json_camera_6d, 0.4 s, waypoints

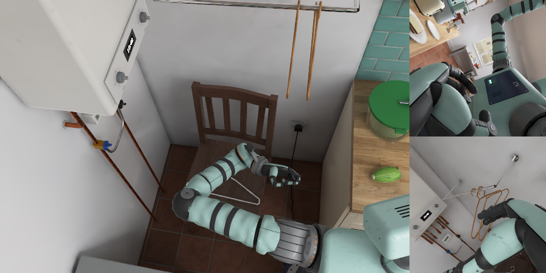R 552 -110 799, -94 29 19, -12 -77 62, 81, tips 13 -10 103, 18 89 104, 3 90 105. L 256 151 1164, 17 58 -80, -98 7 -16, 18, tips 14 -18 91, 14 -61 92, 5 -36 62. Camera 2356, -11 -48 -87
{"right": {"position": [0.552, -0.110, 0.799], "rotation": [-0.332, -0.560, -0.759, -0.116, -0.774, 0.622], "gripper": 0.081, "thumb": [0.013, -0.010, 0.103], "index": [0.018, 0.089, 0.104], "middle": [0.003, 0.090, 0.105]}, "left": {"position": [0.256, 0.151, 1.164], "rotation": [0.034, -0.811, -0.585, -0.984, 0.074, -0.161], "gripper": 0.018, "thumb": [0.014, -0.018, 0.091], "index": [0.014, -0.061, 0.092], "middle": [0.005, -0.036, 0.062]}}

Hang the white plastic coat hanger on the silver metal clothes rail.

{"right": {"position": [0.553, -0.109, 0.798], "rotation": [-0.332, -0.559, -0.760, -0.117, -0.775, 0.621], "gripper": 0.081, "thumb": [0.013, -0.010, 0.103], "index": [0.018, 0.089, 0.104], "middle": [0.003, 0.090, 0.105]}, "left": {"position": [0.266, 0.175, 1.243], "rotation": [0.275, -0.510, -0.815, -0.860, 0.249, -0.445], "gripper": 0.018, "thumb": [0.014, -0.018, 0.091], "index": [0.013, -0.061, 0.092], "middle": [0.005, -0.037, 0.063]}}
